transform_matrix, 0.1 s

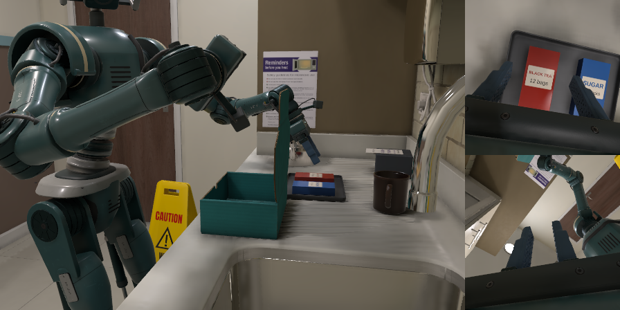R 467 -276 334, -7 100 1, -62 -3 -78, 28. L 586 250 84, 52 4 -85, 7 -100 0, 82. Base. Camera 685 -973 336, -28 94 -20, 96 28 0
right matrix: 0.779 -0.623 -0.070 0.467 0.063 -0.032 0.997 -0.276 -0.623 -0.782 0.014 0.334; gripper: 0.028
left matrix: 0.853 0.067 0.518 0.586 0.056 -0.998 0.038 0.250 0.520 -0.003 -0.854 0.084; gripper: 0.082
base: 0.000 0.000 0.000

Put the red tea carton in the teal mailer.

right matrix: 0.515 -0.855 -0.057 0.503 0.034 -0.046 0.998 -0.260 -0.857 -0.516 0.005 0.308
left matrix: 0.852 0.066 0.519 0.586 0.055 -0.998 0.037 0.250 0.520 -0.003 -0.854 0.084
